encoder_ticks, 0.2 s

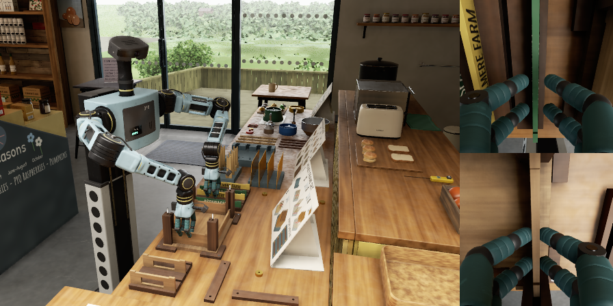R joints 91 36 -121 96 -94 59 -44, 459 -167 851, 0 -1 -100, 26 -97 1, 4, tips 19 -11 130, 19 10 131, -19 10 131, -19 -11 130. L joints 76 51 -107 118 -112 70 -3, 370 172 853, 0 0 -100, 25 -97 0, 15, tips 19 16 131, 19 -16 131, -19 -16 131, -19 16 131. Torso joints 754. Base. Camera 1259 -1248 1676, -46 82 -35, 87 49 0
3078,2461,667,3145,980,2724,1548,4,19,-11,130,19,10,131,-19,10,131,-19,-11,130,2910,2630,831,3388,770,2844,2010,15,19,16,131,19,-16,131,-19,-16,131,-19,16,131,754,0,0,2048

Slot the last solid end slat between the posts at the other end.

3077,2461,667,3144,979,2723,1548,10,19,-14,130,19,13,131,-19,13,131,-19,-14,130,2910,2630,832,3388,771,2844,2010,15,19,16,131,19,-15,131,-19,-15,131,-19,15,131,754,0,0,2048
